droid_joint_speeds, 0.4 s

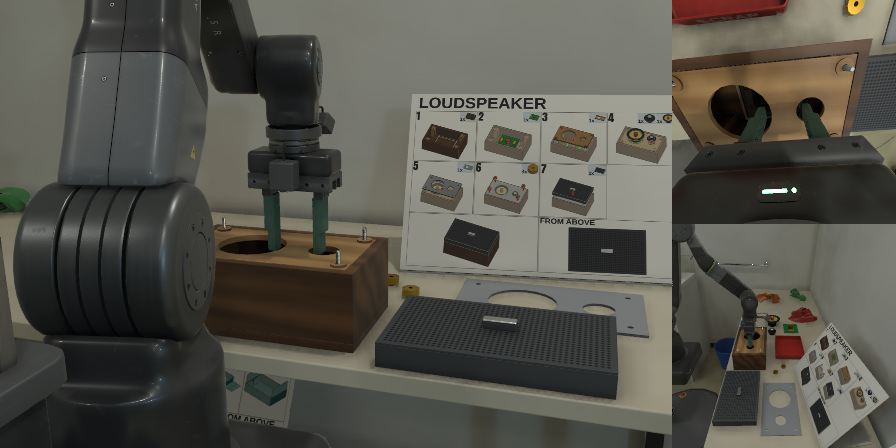R joints -13 30 103 0 48 13, 468 25 108, 0 0 -100, 0 -100 0, 51. Torso joints 411. Base. Camera -392 -328 381, 91 32 -26, 32 -95 -1

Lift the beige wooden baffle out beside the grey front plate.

[0.00, 0.01, 0.00, 0.00, 0.00, 0.00, 0.90, 0.000, 0.000, 0.000, 0.000]
